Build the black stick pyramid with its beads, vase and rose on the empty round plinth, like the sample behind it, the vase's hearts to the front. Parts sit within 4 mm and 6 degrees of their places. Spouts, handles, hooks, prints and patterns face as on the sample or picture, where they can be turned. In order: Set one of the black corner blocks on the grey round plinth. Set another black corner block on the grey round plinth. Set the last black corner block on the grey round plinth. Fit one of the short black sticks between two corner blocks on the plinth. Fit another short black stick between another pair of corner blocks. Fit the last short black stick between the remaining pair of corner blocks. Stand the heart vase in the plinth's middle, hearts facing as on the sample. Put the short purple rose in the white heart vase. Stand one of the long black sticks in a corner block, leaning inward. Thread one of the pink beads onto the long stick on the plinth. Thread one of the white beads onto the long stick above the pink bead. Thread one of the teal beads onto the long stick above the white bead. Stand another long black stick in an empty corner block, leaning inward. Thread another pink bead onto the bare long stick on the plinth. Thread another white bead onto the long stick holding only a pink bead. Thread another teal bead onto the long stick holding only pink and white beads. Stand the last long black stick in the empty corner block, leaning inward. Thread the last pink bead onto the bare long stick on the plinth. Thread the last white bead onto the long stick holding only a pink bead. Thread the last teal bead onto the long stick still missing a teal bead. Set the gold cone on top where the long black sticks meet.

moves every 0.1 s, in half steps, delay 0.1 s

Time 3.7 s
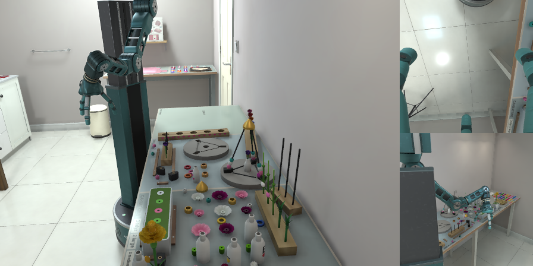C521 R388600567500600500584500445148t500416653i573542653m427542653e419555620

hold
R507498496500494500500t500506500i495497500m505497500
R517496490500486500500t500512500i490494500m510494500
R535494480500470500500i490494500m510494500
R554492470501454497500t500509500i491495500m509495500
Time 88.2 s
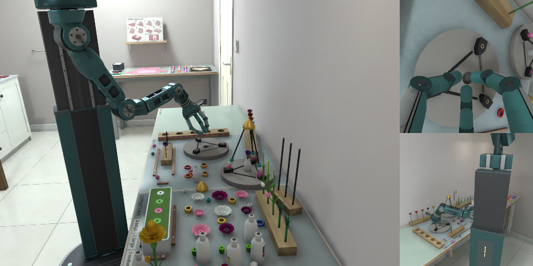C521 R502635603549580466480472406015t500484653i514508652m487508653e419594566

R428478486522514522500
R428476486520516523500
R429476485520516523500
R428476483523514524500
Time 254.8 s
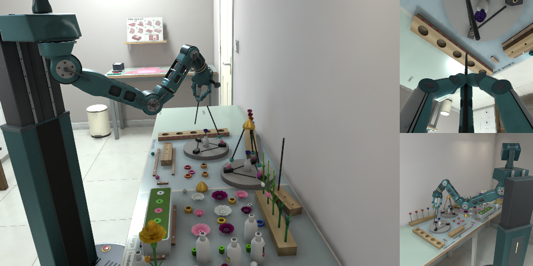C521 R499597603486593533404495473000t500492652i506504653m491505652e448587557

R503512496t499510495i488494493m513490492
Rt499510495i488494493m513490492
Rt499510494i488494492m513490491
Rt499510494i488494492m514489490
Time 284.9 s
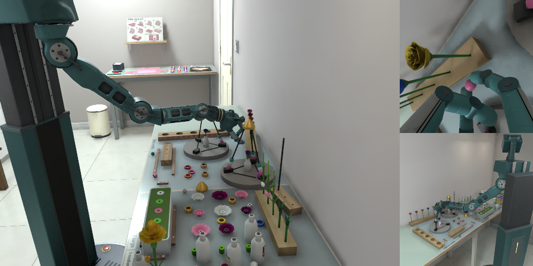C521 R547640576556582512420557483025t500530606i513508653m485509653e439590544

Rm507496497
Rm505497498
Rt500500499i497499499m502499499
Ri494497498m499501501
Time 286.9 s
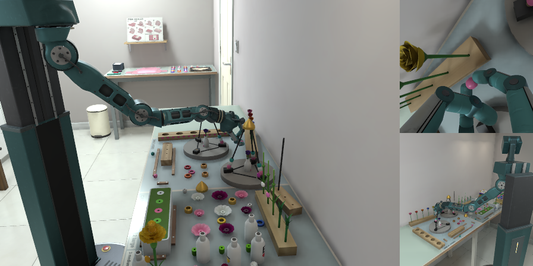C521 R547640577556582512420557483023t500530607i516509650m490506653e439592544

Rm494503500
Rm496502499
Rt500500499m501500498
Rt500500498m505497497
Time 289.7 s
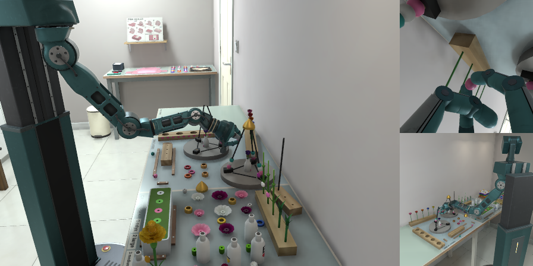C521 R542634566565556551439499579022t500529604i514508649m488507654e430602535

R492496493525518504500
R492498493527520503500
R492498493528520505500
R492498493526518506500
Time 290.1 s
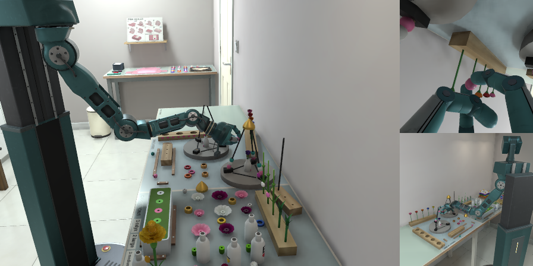C521 R540633564571548551451481585022t500529604i514508649m488507654e427604534

R492498493525518504500
R492500493525520504500
R490500494528520505500
R490498494528520505500
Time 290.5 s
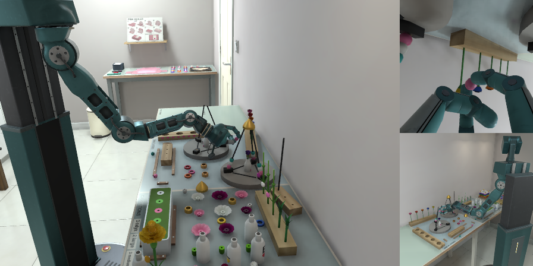C521 R539632563577540549465462586022t500529604i514508649m488507654e424605534

R490500494525520504500
R491500496525518504500
R489500497525518504500
R488500495525520504500
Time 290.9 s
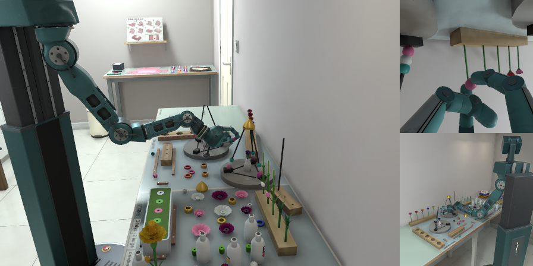C521 R537632562583533545479444580022t500528604i514508649m488507654e421607534

R488500495526520506500
R488500495528520505500
R488500495527520503500
R486502496525520504500
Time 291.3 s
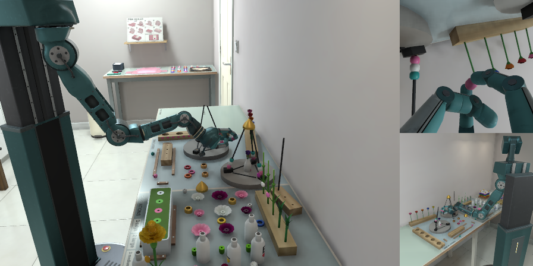C521 R534632560588528538493428569022t500529604i514508649m488507654e419608533

R487502498525520504500
R487500498525520504500
R487502498525520504500
R486502499525520504500
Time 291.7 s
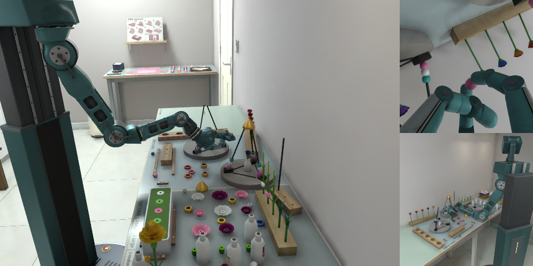C521 R531632559593524529505416554022t500529604i514508649m488507654e416609534

R485502497525520504500
R486502499528520505500
R486502499528520505500
R486504499525520504500
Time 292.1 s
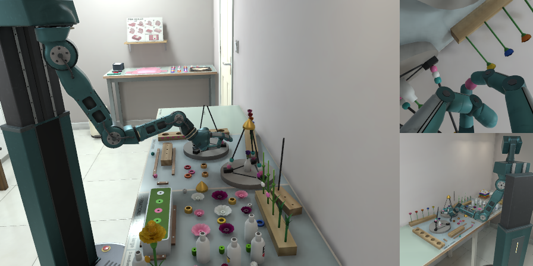C521 R528632559596522519515407535022t500529604i514508649m488507654e414610534

R484504500524520505500
R484504500525520504500
R488502500520514503500
hold
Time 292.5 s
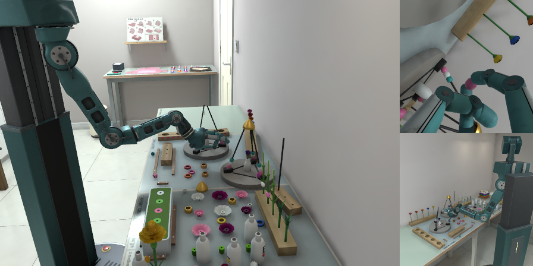C521 R525634558597523508522403514022t500529604i514508649m488507654e411611534

R499500498
hold
R500500500
R496500500506506503500
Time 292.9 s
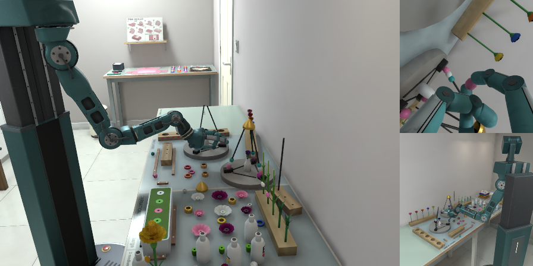C521 R525634558597523508522403512022t500528604i514508649m488507654e411612534

R488502500516514505500
R484504500524520505500
R482506501526522506500
R482504501525520504500
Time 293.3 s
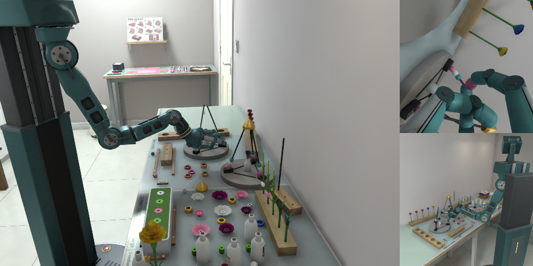C521 R522634558597526500526403497022t500529604i514508649m488507654e410612534

R482504501525520504500
R482506501526522506500
R480506502526520506500
R480504502524520505500
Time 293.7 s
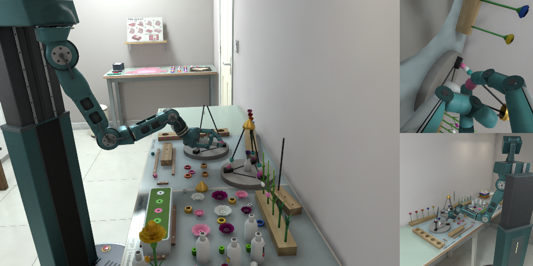C521 R518636558595530490527407474022t500529604i514508649m488507654e408612534

R480504502524522505500
R482504501526522506500
R482504501526520506500
R482504501524520505500
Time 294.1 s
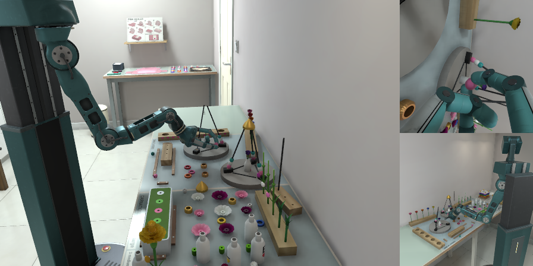C521 R513637558591537482525416452022t500529604i514508649m488507654e406613534

R480504502525520507500
R480504502526522506500
R479506503526522506500
R480504505524520505500
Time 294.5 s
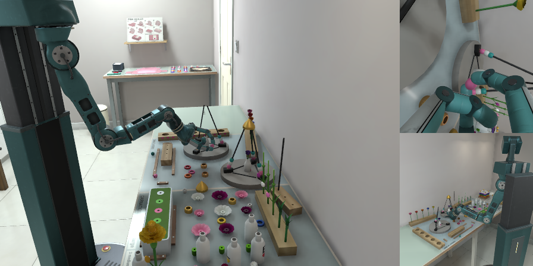C521 R509638558586545475519428434022t500529604i514508649m488507654e405613534

R481504504524520505500
R481504504525520507500
R481504504525522507500
R481504504525522507500
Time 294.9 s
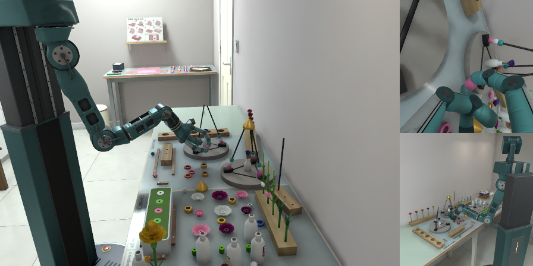C521 R504639559579554472511442419022t500528604i514508649m488507654e403614533

R480502502525520507500
R479502503525520507500
R480504505525522507500
R481502504525522507500
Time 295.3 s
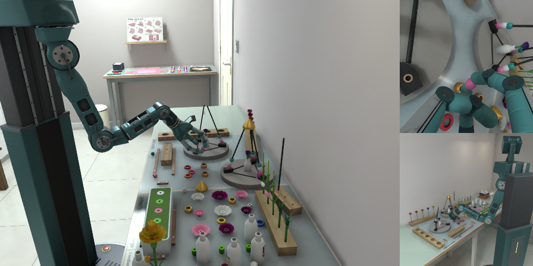C521 R500640560571564470499459409022t500529604i514508649m488507654e402614533

R481502504525520507500
R481502504525520507500
R481502504525522507500
R480502505525522507500
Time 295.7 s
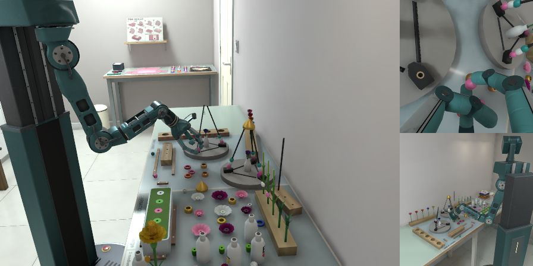C521 R495641561563573473486476404022t500529604i514508649m488507654e400615532

R480502505525520507500
R481502504525520507500
R483502503525522509500
R483500503525522509500
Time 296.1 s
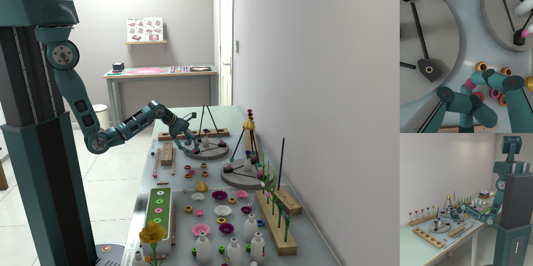C521 R491642562555581478471493404022t500529604i514508649m488507654e398615531

R483502503525520507500
R484502504523520508500
R486502503523520508500
R488502502525522507500
